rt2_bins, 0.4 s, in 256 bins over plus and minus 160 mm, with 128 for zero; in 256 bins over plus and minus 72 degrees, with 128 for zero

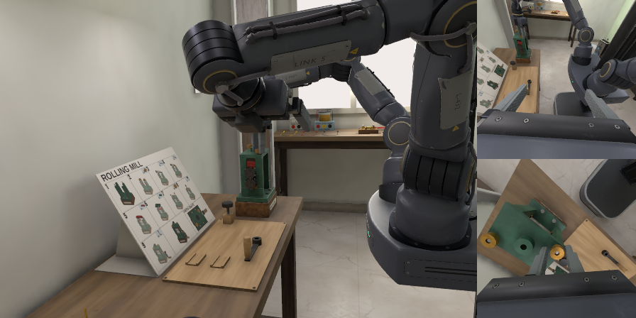R 532 -271 235, 0 1 -100, -70 71 0, 33. L 358 349 389, -15 -87 -47, -99 16 2, 110. Base. Camera 232 996 459, 28 -94 -19, -96 -27 -5

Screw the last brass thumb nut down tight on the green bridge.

0 128 129 128 128 128 160 178 128 128 128 128 128 128 0 128 128 128
